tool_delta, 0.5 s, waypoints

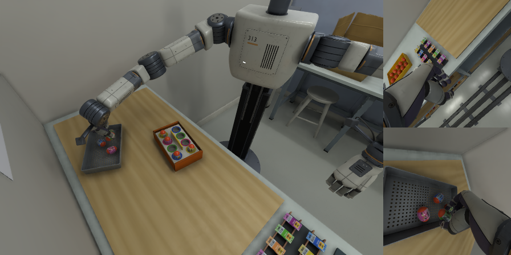R -358 608 538, 29 93 24, -89 18 42, 16, tips 15 25 124, 15 68 125, 7 43 67, -10 40 59, -21 40 54. L 492 549 295, 28 95 15, 83 -31 46, 18, tips 15 -30 124, 21 -63 126, 4 -63 125, -13 -64 122, -28 -66 109. Base. Camera 688, 1 71 70, 100 -2 0

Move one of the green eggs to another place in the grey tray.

R528494490475487432485t500506499i500495499m500501497r500503498l500501498 L500499500500500500501t500500500i500500500m500501500r500500500l500500500 B500500500
